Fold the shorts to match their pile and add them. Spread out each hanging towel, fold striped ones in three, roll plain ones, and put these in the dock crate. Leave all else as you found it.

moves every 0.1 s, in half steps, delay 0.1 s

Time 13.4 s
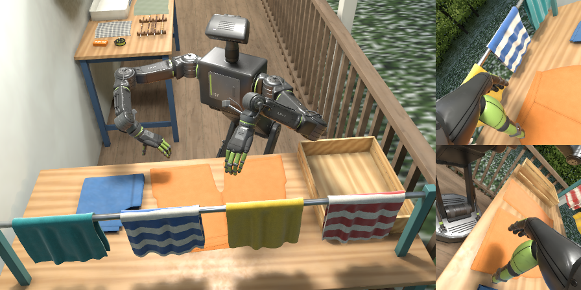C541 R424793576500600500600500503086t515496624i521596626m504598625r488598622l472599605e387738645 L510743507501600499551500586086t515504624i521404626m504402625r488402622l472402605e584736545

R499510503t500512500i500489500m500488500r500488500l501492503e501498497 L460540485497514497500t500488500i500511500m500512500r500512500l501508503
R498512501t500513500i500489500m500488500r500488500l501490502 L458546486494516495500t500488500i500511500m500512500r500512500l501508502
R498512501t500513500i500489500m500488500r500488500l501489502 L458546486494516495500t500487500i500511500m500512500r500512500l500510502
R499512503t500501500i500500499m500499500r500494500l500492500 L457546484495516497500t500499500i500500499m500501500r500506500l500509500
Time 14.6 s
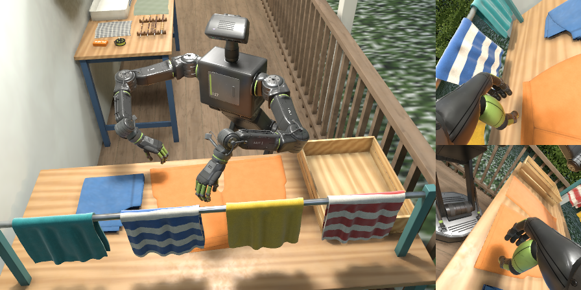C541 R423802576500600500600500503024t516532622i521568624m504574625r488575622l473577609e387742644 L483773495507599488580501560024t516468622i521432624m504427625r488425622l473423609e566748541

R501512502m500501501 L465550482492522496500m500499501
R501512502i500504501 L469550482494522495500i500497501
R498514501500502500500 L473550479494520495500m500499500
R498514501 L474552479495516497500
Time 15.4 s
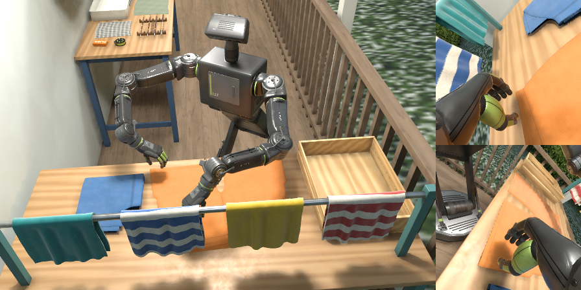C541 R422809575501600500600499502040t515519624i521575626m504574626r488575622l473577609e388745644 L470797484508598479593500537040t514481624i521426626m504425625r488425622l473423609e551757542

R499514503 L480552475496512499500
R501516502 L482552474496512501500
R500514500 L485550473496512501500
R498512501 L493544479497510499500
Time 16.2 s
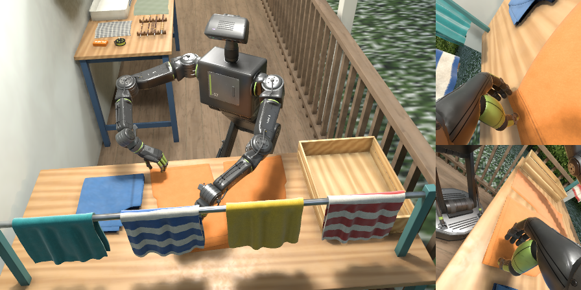C541 R422815575501600500600499502040t515519624i521575626m504574626r488575622l473577609e388747643 L464815475506597475597500523040t514481624i521426626m504425625r488425622l473423609e535761546

hold
hold
hold
L503496503
R503498501 L504494505
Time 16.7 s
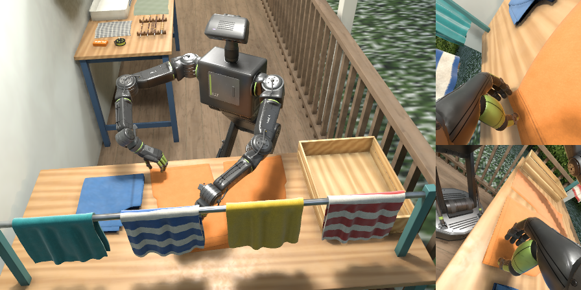C541 R422815575501600500600499502040t515519624i521575626m504574626r488575622l473577609e388747643 L464815475506597475597500523040t514481624i521426626m504425625r488425622l473423609e535761546

hold
hold
hold
R501500502 L503498501
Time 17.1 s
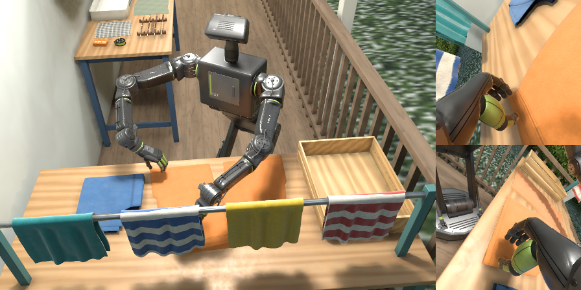C541 R422815575501600500600499502040t515519624i521575626m504574626r488575622l473577609e388747643 L464814475506597475597500523040t514481624i521426626m504425625r488425622l473423609e536761546

R501506502 L502506499
R503514501 L502512499
R503518501 L502516499
R501518502 L504516499
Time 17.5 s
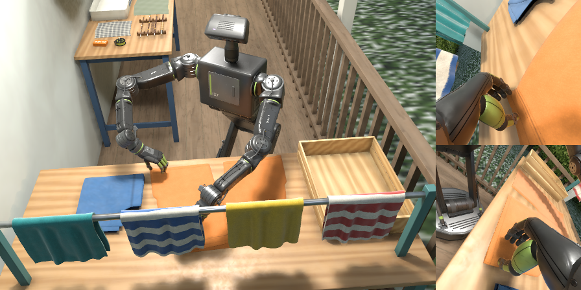C541 R422818575501600500600499502040t515519624i521575626m504574626r488575622l473577609e388748643 L464817474506597475597500523040t514481624i521426626m504425625r488425622l473423609e534762547

R501512502 L504512499
R503506501 L504506501
R503504501 L503504501
R503504501 L503504501
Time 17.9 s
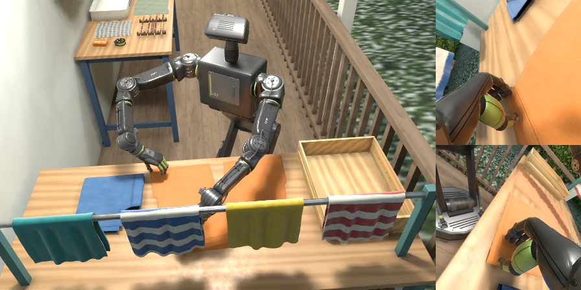C541 R422820575501600500600499502040t515519624i521575626m504574626r488575622l473577609e389750642 L464820474506597475597500523040t514481624i521426626m504425625r488425622l473423609e532762547

R503506501 L501504502
R503506501 L503504501
R501504502 L503502503
R501504502 L505504503i500499500
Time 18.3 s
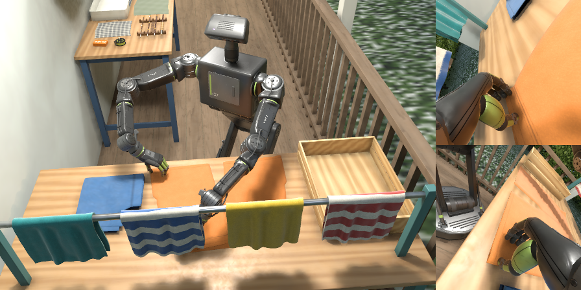C541 R422822576501600500600499502040t515519624i521575626m504574626r488575622l473577609e389751642 L464821473506597475597500523040t514481624i521427625m504425625r488425622l473423609e530762548

R503504501
R502504499 L505504503
R502504499 Li500498500
R502506499
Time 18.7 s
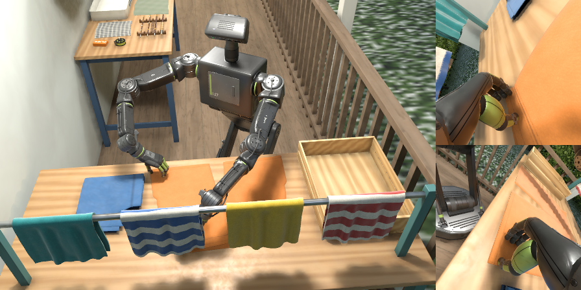C541 R422823576501600500600499502040t515519624i521575626m504574625r488575622l473577609e389751642 L464821473505597475597501523040t514481624i521427625m504425625r488425622l473423609e529762548

R501506502m500501500 L505506503
Li500498500
Rt499500501 Lt501500500
Li500497501
L505504503499500498500
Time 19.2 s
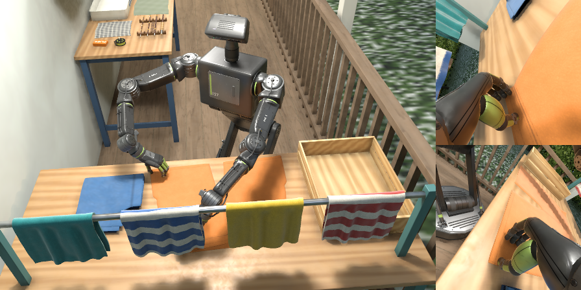C541 R422823576501600500600499502040t516519625i521575626m504574625r488575622l473577609e389752642 L464821473505597475597501523040t515481624i521426625m504425625r488425622l473423609e529762548

Rt499500500i500499500
hold
Rt499506500i500494500m500496501r500495500l500495500 L504506501t500495500i500503500m500505500r500505500l500505500
R503506501m500495500 L507506502i500504500
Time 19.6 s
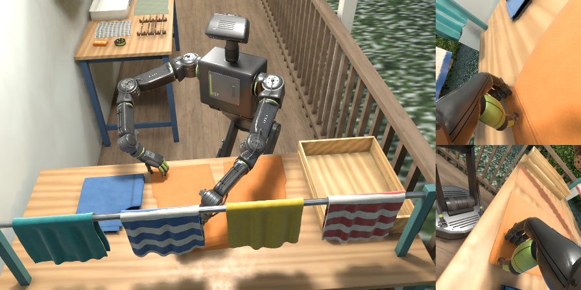C541 R422823576501600500600499502039t515520625i521574626m504573625r488574622l473576609e389751642 L464821473505597474597501523038t515480624i521427625m504426625r488426622l473424609e529762548

R504506501i500494500m500495500r500495500l500495500 L509506501i500504500r500505500l500505500
R507506502t500506500i500493500m500494500r500495500l500495500 L511506503t500496500i500505500m500505500r500505500l500505500
R508504504t500506500i500494500m500495500r500495500l500495500 L511506503r500505500l500505500
Rt500507500i500493500m500495500r500495500l500495500 L513506502t500496500i500505500m500505500r500505500l500505500
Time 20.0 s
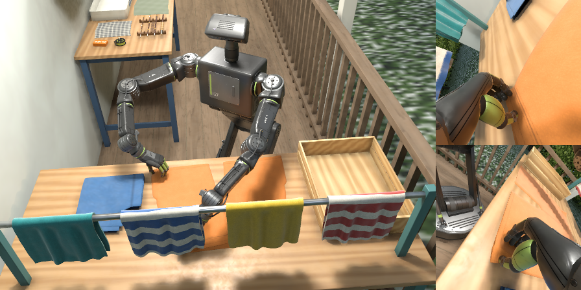C541 R423822575501600500600499502026t514526625i521567626m504567626r488567622l473569609e389751642 L465821473505596474597501523028t515475624i521430625m504433625r488433622l472431609e531763548

R505506503t501507499i500493499m500494499r500495500l500495500 L513508502t500496500i500505500m500505500r500505500l500505500
R505506503t501507499i500492499m500494500r500495500l500495500 L513508502t500496500i500505500m500505500r500505500l500505500
R506504505t501507499i500492499m500495500r500495500l500495500 L514508504t500496500i500506500m500505500r500505500l500505500
R506504505t500505500m500495500r500495500l500495500 L514508504t500496500i500506500m500505500r500505500l500505500
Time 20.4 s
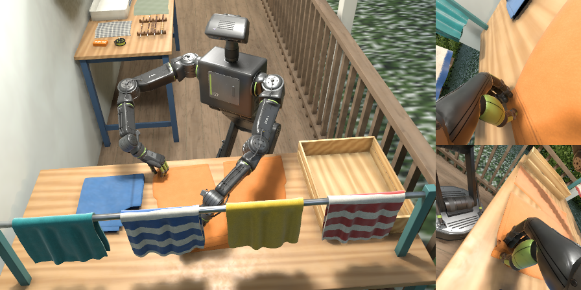C541 R424823575501600500600499502013t515532624i521561626m504561625r488561622l472563609e389752642 L466821473505596474597501523020t515471624i521433626m504439625r488439622l472437609e533763547

R503506503t500504500i500494500m500495500r500495500l500495500 L513508502t500496500i500507500m500505500r500505500l500505500
R504506505t500505500i500494500m500495500r500494500l500495500 L513508502t500495500i501507499m500505500r500505500l500505500
R506506505t500506500i500493500m500494500r500494500l500495500 L513508502t500495500i501508499m500505500r500505500l500505500
Rt500507499i500492499m500494499r500494500l500495500 L513508502t500495500i500508499m500505500r500505500l500505500
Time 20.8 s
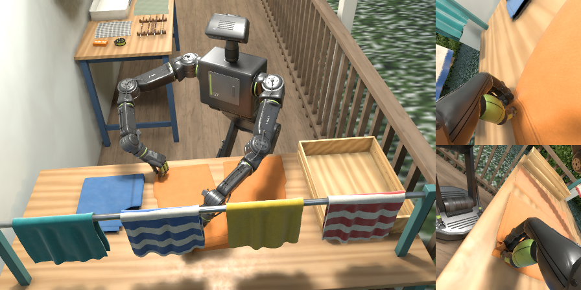C541 R425822575501600499600499502005t515535625i521555627m504555626r488553622l472556609e389752642 L467821473505596474597501523008t516466625i521441626m504445626r488446622l472444609e534764547

R504506505t500508499i500492498m500494499r500494500l500495500 L513508502t499495500m500505500r500505500l500505500
Rt500503499i500492498m500494499r500494500l500495500 Lt499494500i500500499m500506500r500506500l500505500
Ri500496499m500494500l500495500 Lt500493499m500506499r500505500l501504500
R501506504t500506499i500496499m500499500 Lt500492499i500499500m500506499
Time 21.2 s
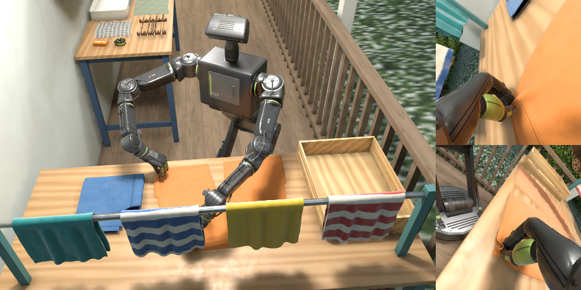C541 R426822575501600499600499502002t515534626i521552626m504551626r487547622l472550609e389752642 L468821473505597474597501523004t515464626i521441625m504449627r488452622l472450609e535764547

Rt501522493i499490496m500497497 Lt500489497i500505499m500504498r500500499l501500500
Rt503536485i498482492m501493495 L507508502t502475490i499513496m501508495
Rt505544476i497476488m501490494 Lt505462480i499520492m501512493r500501500l500501500
Ri497475488 Lt506459477i499521491m501514492r500501500
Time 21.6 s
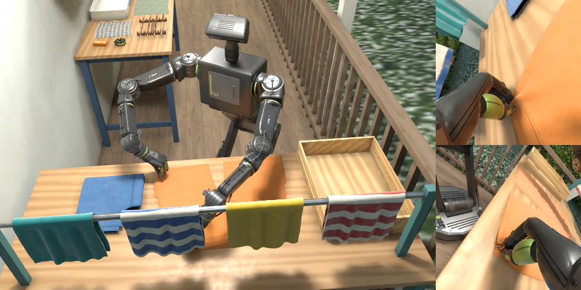C541 R426822575501600499600499502000t515538625i521553626m504551625r488547622l472549609e389752641 L468821473505596474597501523000t515460625i521443625m503448626r488452621l473450609e535764547

hold
Rt505541477 Lt505463479
Rm501489494
hold
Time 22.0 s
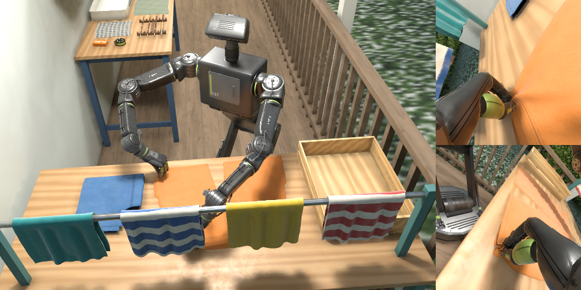C541 R426822575501600499600499502000t515539625i521552626m505551625r487547622l472549609e389752641 L468821473506596474597501523000t518458624i517443625m507451626r488453621l473451609e535764547

hold
hold
R502498508 L508500504500500500500
R509488508501498504500 L510492505501502502500
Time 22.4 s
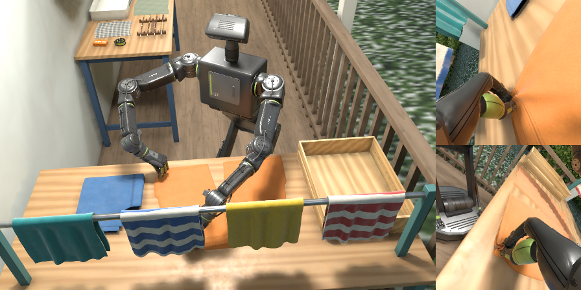C541 R426822575501600499600499502000t516539625i522552626m507551625r487547622l472549609e389751642 L468821473505596474597501523000t519458624i518443625m507451626r488453621l473451609e536764547

R515476508502498506500 L517482507499502503500
R521464506502498506500 L521470508497502505500
R525458507499498504500 L526466509497502505500
R527458506499498504500 L524466509497502505500
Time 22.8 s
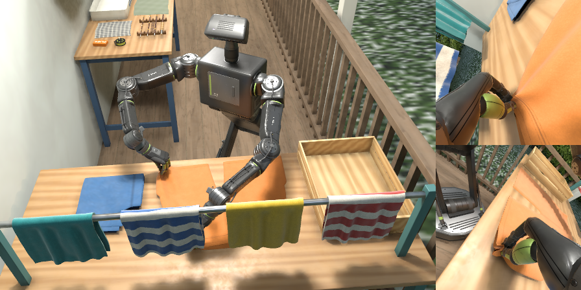C541 R430816576497600500600503503000t516539625i522552626m508551625r487547622l472549609e389748642 L472816474502596473598504521000t519458624i518443625m507451626r488453621l473451609e546765545

R527460506501498504500 L523468507497502505500
R526462504501498504500e504474486 L523470506497502505500
R529464506501498504500 L525472507497502505500
R531464505499498504500 L528472508497504505500
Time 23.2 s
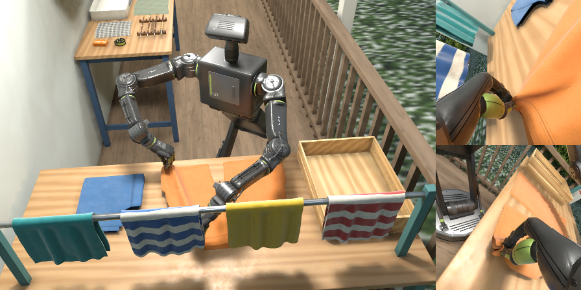C541 R435808577494600501600506505000t516539625i522552626m508551625r487547622l472549609e389742641 L477810475498595470598508520000t519458624i518443625m507451626r488453621l473451609e555765544

R531464505499498504500 L530472508497504505500
R531464507499500504500 L530472508497502505500
R531464507499500504500 L530474509497502503500
R533466506 L530476509497502503500
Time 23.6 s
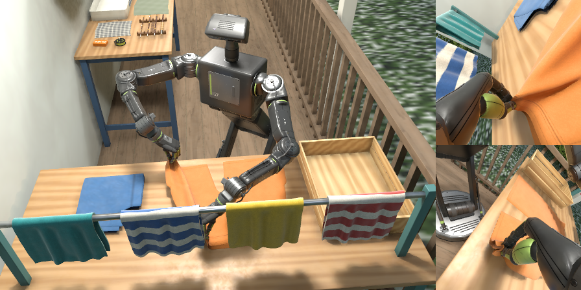C541 R443799578490599500599510505000t516539625i522552626m508551625r488547622l472549609e389738639 L484804477494594468598512517000t519458624i518443625m507451626r488453621l473451609e565765545

R533468506501498502500 L531478507497502505500
R533470506501498504500 L531480507497504505500
R535470506499498504500e508474487 L530484508497504505500
R536470508499498504500 L530486508497502505500
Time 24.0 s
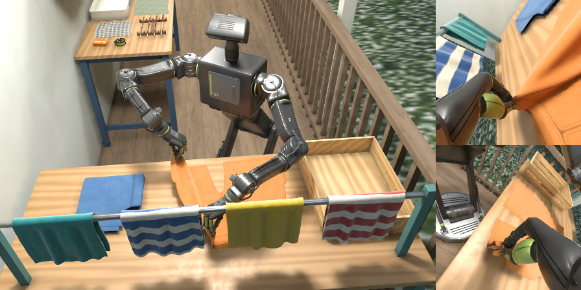C541 R449794579487599500599513507000t516539625i522552626m508551625r488547622l472549609e391734637 L489801478490594466598515514000t519458624i518443625m507451626r488453621l473451609e573765546

R536472508 L531486505
R536472508501498502500 L531488505499502504500
R536474508501498502500 L529490506
R538474507501498504500 L529490506499502504500
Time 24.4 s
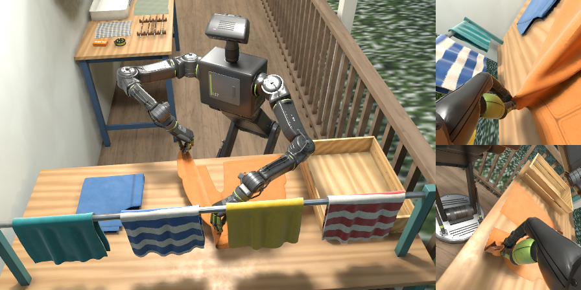C541 R457788580485599500599515508000t516539625i522552626m508551625r488547622l472549609e393730633 L496799478487593466597518513000t519457624i518443625m507451626r488453621l473451609e579765548

R540474508 L530492508499502504500
R538476509499498503500 L529494506499502504500
R530482508499498503500 L522492504
R520486504 L514496506499502503500
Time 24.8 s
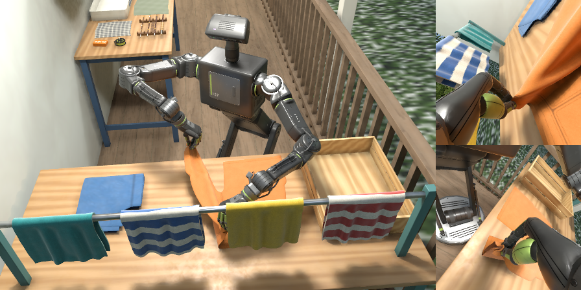C541 R465784581483598500598517509000t516539625i522552626m508551625r488547622l472549609e397726629 L502798479484592465597521512000t519457624i518443625m507451626r488453621l473451609e585765550

R509492503 L508496504
hold
R499498504
L499498503
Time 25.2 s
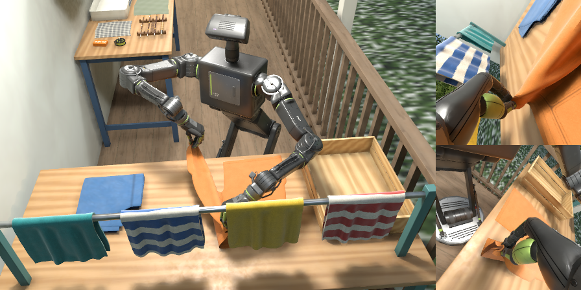C541 R466783581483598500598517509000t516539625i522552626m508551625r488547622l472549609e397726628 L503797479483592465597522511000t519457624i518443625m507451626r488453621l473451609e586765550

hold
hold
hold
L499498503
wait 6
L497498503
B499501500
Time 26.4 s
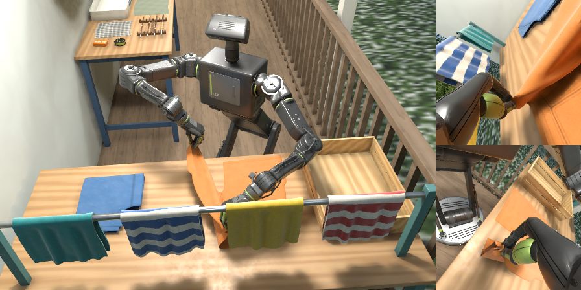C541 R466783581483598500598517509000t516539625i522552626m508551625r488547622l472549609e397726628 L503798479483592465597522511000t519457624i518443625m507451626r488453621l473451609e586765550

L495496504e496494495 B499502500
Re502494499 L492496502 B498503500
L490496501500500500500 B497504500
L488496502 B497505500
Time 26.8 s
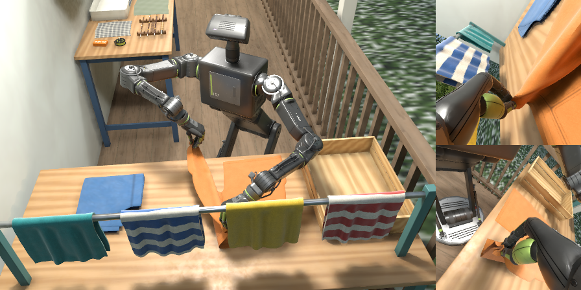C541 R467783581483599500598517509000t516539625i522552626m508551625r488547622l472549609e399725628 L502798479483592465597522511000t519457624i518443625m507451626r488453621l473451609e586764550

L488496502 B496506500
L484498501 B496506500
L482498502 B495507500
L480496502 B494508500
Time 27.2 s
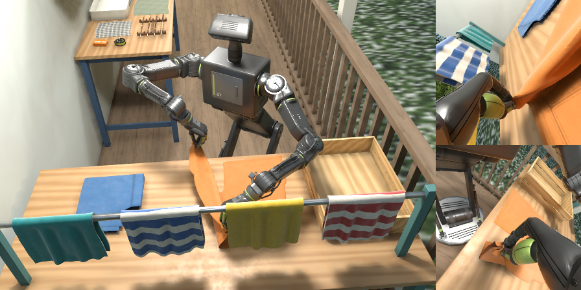C541 R470783581483598500598517509000t516539625i522552626m508551625r488547622l472549609e402725629 L502798479483592465597522511000t519457624i518443625m507451626r488453621l473451609e587765549

L480496502 B494509500
L478496503 B494510500
L473498500 B493511500
L473498500 B493511500
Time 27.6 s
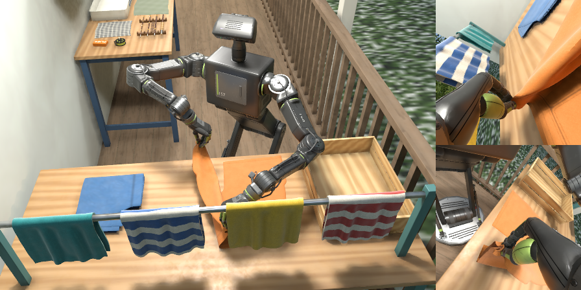C541 R475783582483598500598517509000t516539625i522552626m508551625r488547622l472549609e407725629 L502798479483592465597522511000t519457624i518443625m507451626r488453621l473451609e588765548

L473496502 B492511500
L471496501 B492512500
L469496501 B492512500
L471496501 B491513500
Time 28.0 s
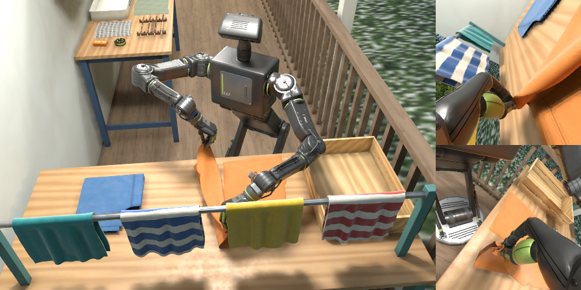C541 R481783582483598500598517509000t516539625i522552626m508551625r488547622l472549609e414725629 L502798480483592465597522511000t519457624i518443625m507451626r488453621l473451609e589765547

L467498502 B491513500
L467496502 B491514500
L466496500 B491514500
L466498500 B490514500
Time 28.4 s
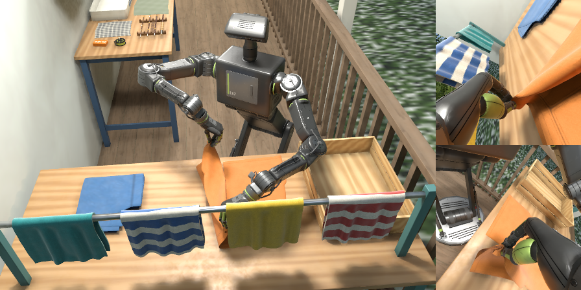C541 R488783583483598500598517509000t516539625i522552626m508551625r488547622l472549609e421725630 L502798480483592465597522511000t519457624i518443625m507451626r488453621l473451609e590765547

L466498500 B490514499
L466496500 B490514499
L466494500 B491514500
L467496502 B491514501
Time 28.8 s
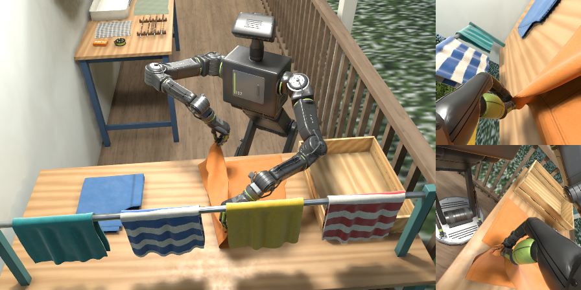C541 R496783584483598500598517509000t516539625i522552626m508551625r488547622l472549609e428725631 L502798480483592466597522511000t519457624i518443625m507451626r488453621l473451609e590765546

L466498500 B491514500
L466498500 B490514500
L469496501 B491513500
L470496503 B491513500
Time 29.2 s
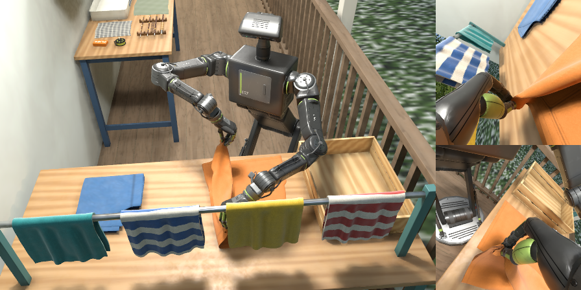C541 R503783584483598500598517509000t516539625i522552626m508551625r488547622l472549609e435725631 L502798480483592466597522511000t519457624i518443625m507451626r488453621l473451609e590764547

L467496502 B491513500
L471498501 B492512500
L473496500 B492512500
L473498500 B492512500
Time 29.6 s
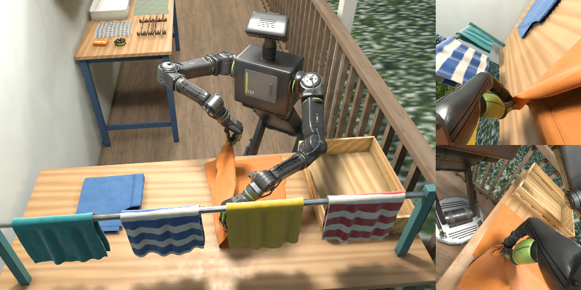C541 R510783584483598500598517509000t516539625i522552626m508551625r488547622l472549609e442725632 L502798480483592465597522511000t519457624i518443625m507451626r488453621l473451609e589763548

L473496502 B493511500
L476496503 B493510500
L477496501 B493510500
L480498502 B494509499
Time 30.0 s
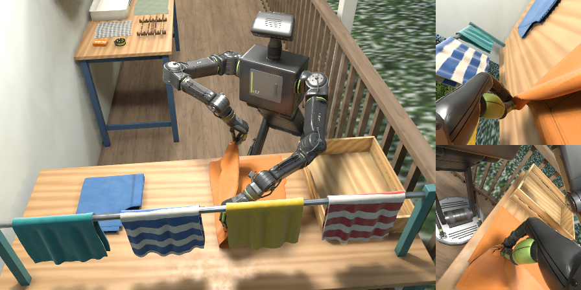C541 R515783585483598500598517509000t516539625i522552626m508551625r488547622l472549609e448725632 L502798480483592466597522511000t519457624i518443625m507451626r488453621l473451609e589761549

L482496502 B495508499
L484498501 B495507500
L486496502 B496506501
L489496504 B496505500
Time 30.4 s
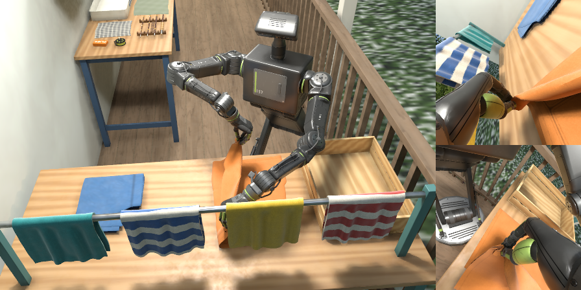C541 R519783585483598500598517509000t516539625i522552626m508551625r488547622l472549609e451725632 L502798480483592466597522511000t519457624i518443625m507451626r488453621l473451609e588760550

L489496504 B497505500
L492498502 B497504500
L494496502 B498503500
hold
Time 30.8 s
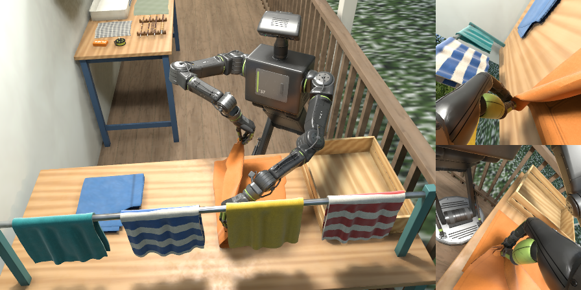C541 R522783585483598500598517509000t516539625i522552626m508551625r488547622l472549609e453725633 L502798480483592466597522511000t519457624i518443625m507451626r488453621l473451609e587759551

L499496503
L499498503
hold
hold
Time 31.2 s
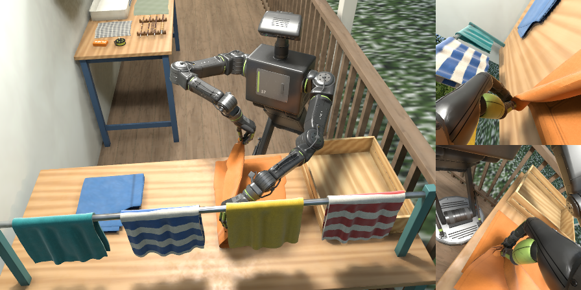C541 R522783585483599500598517509000t516539625i522552626m508551625r488547622l472549609e453725633 L502798480483592465597522511000t519457624i518443625m507451626r488453621l473451609e586759551

hold
hold
hold
R509502503 L509498503
R518508505501500502500 L518500505499500503500
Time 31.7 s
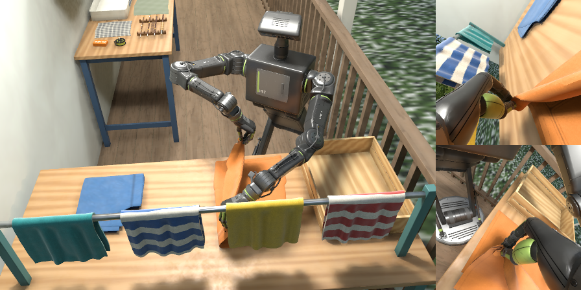C541 R522783585483598500598517509000t516539625i522552626m508551625r488547622l472549609e454725632 L502798480483592465597522511000t519457624i518443625m507451626r488453621l473451609e587759551

R530512508499498504500 L531502507499500504500
R536516508500498506500 L538502509499502504500
R538518509500498506500 L540502506499502504500
R539520511499498504500 L538506507500500506500
